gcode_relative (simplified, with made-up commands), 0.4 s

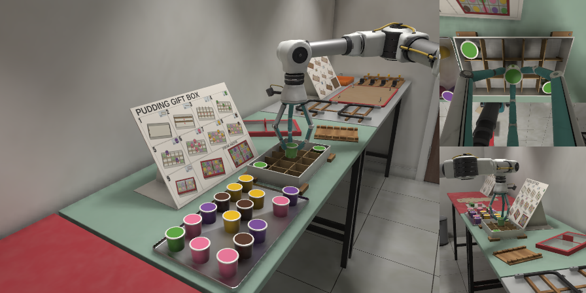R 535 -259 83, 0 1 -100, -56 -83 0, 39, tips 0 -25 199, 23 14 199, -23 13 199. Base. Camera 204 710 482, 50 -79 -37, -85 -52 -4

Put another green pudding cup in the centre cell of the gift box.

G91 G1 X0.3 Y-0.1 Z-18.6 A0.0 B0.0 C0.0 S24.5
